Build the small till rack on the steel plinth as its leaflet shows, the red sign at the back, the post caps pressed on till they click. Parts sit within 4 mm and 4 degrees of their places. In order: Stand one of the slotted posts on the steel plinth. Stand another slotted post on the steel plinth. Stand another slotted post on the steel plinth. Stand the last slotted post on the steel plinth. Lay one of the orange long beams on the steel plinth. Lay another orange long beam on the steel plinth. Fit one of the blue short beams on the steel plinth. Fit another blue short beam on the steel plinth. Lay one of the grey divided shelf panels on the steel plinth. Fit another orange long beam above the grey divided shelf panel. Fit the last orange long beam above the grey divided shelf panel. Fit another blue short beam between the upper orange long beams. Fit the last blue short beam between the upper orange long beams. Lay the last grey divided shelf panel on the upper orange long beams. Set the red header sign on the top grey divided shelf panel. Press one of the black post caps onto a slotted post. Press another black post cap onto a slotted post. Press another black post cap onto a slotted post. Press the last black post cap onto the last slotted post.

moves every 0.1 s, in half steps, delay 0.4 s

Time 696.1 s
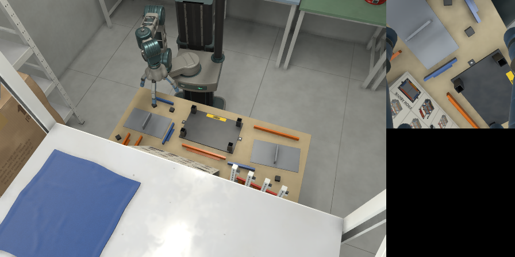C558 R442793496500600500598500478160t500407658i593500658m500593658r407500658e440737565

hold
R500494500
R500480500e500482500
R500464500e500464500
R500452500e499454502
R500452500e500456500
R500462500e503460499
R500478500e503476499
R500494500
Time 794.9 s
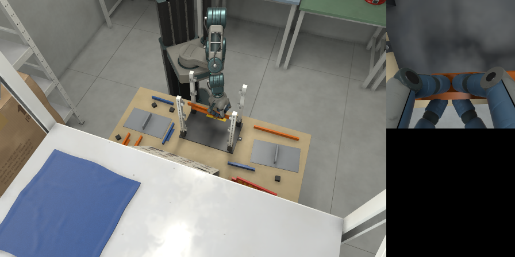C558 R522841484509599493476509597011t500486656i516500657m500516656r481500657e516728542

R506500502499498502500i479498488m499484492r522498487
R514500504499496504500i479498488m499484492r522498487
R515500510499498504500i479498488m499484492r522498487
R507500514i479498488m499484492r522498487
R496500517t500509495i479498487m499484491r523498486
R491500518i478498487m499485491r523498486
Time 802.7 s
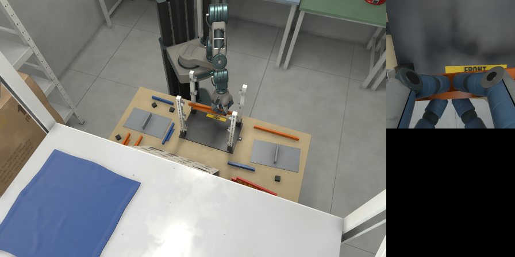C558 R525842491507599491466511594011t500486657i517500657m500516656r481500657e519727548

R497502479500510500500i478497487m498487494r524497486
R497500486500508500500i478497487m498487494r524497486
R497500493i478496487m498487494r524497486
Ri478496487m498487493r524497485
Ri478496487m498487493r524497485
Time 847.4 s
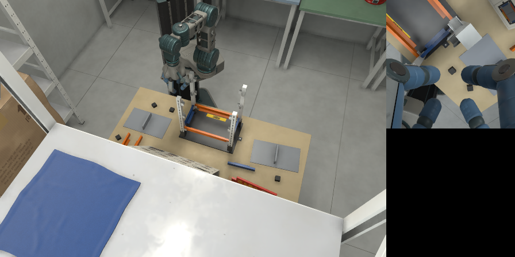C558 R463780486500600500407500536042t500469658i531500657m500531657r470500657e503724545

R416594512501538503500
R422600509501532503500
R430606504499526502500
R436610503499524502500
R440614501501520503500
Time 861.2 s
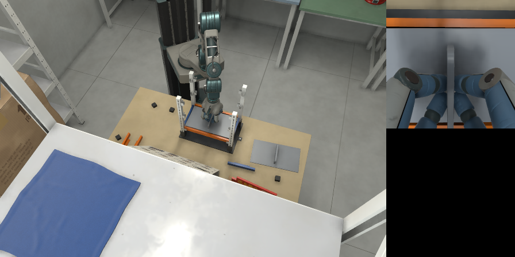C558 R509839475497600495458503591011t500485657i515500657m500515657r485500656e508726533

R501502503501500498500i477499485m502479488r521499488
R500502500506500499500m502479488r521499488
R498506496508500498500m502479488r521499488
R498508496507500497500m502479488r521499488
R499510497504500498500m502479488r521499488
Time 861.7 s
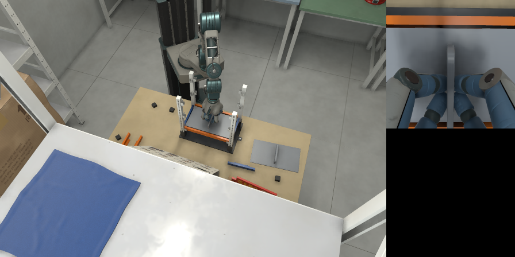C558 R510840476497600495458503591010t500485657i515500657m500515657r485500656e509727533

R499508497m502479488r521499488
R500508500i477499486m502479488r521499488
R500504500i477499486m502479488r521499488
Ri477499486m502479488r520499488
R500502500m502479488r521499488
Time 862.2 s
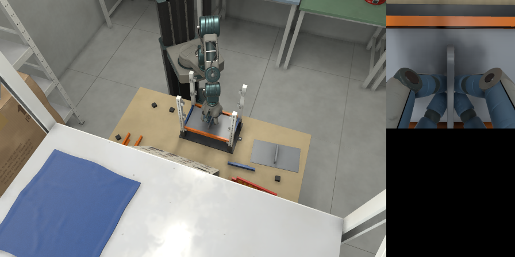C558 R509842475499600500459499591011t500485657i515500657m500515657r485500656e508728528

Rm502479488r521499488
Ri477499486m502479488r521499488
Rt500512494i481499489m502483491r517499491
Rt500505498i493500496m501493497r507500497
Rt500499500i501500500m500501500r499500500
R500500500t500497500i503500500m500503500r497500500
R500498500t500495500i504500500m500505500r495500500
R500486500t500485500i515500500m500515500r485500500
R500472500t500484500i516500500m500516500r483500500
R497462498500496500500t500490500i512500500m500511500r490500501
R492458490500490500500t500498500i504500500m500504500
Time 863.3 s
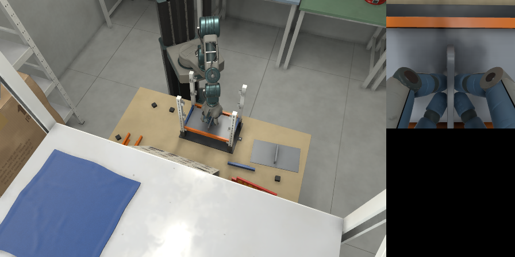C558 R509843475499600500459499591014t500483658i517500657m500516657r483500657e508728527

R477458466500480500500r501500500
R462462441501470498500m500499500
R446464422501466498500i499500500r501500500
R436460415500466500500
R430458418500470500500
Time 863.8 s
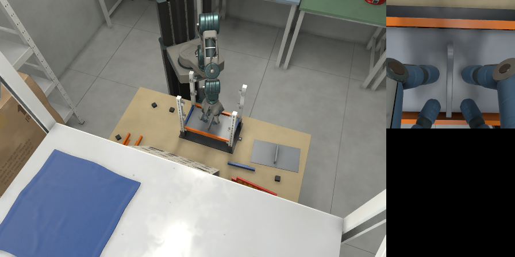C558 R509835474499600500455500590044t500468658i532500657m500531657r468500657e507727532

R424460423500472500500
R415462432500474500500
R409464442500474500500
R399470457498476499500
R390476471498478499500
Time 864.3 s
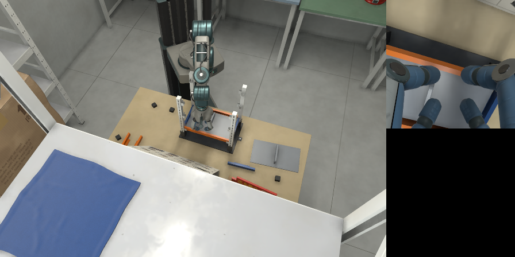C558 R494824455499600500431499573042t500469658i531500657m500531657r469500657e498729520

R385482486500480500500
R381488499500480500500
R383494507499478502500
R384500510499476502500
R388506510500474500500
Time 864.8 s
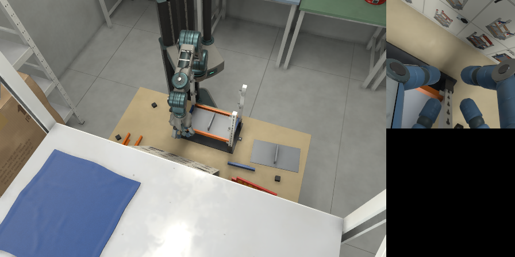C558 R469815441500600500416500554042t500469658i530500657m500531657r469500658e484733509

R388512510500472500500
R391518510500470500500
R394520509500468500500
R393526506499468502500
R393530506499466502500
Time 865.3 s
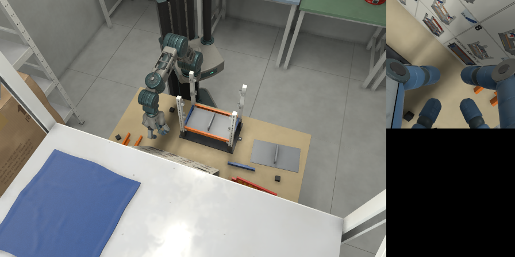C558 R437814442500600500406500535042t500469658i530500657m500531657r469500658e467735506

R397538504500466500500
R398546502498466499500
R399556501497466501500
R402564500499468502500
R411572497499468502500
